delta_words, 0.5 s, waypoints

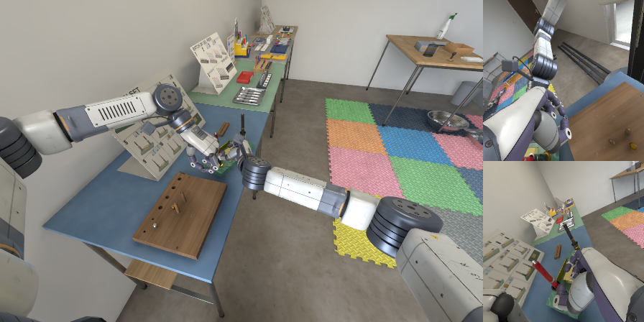R -62 459 538, -77 44 46, 51 0 86, 15, tips 17 25 106, 17 68 108, 7 43 74, -10 40 66, -22 39 59. L -110 431 408, -4 99 -10, -94 0 33, 1, tips 17 -34 106, 19 -56 109, 7 -44 67, -10 -42 59, -22 -40 54. Head 12 44. Camera 1347, 0 69 72, 100 0 0

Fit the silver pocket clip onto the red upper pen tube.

R right 0 open 1t500499500i500500500m500500500r500500500l501500500 L left 3 up 13 away 31 tipnear 19 ccw 28 tipleft 2 close 1t500498499i500503498m500500500r500501500l500501501
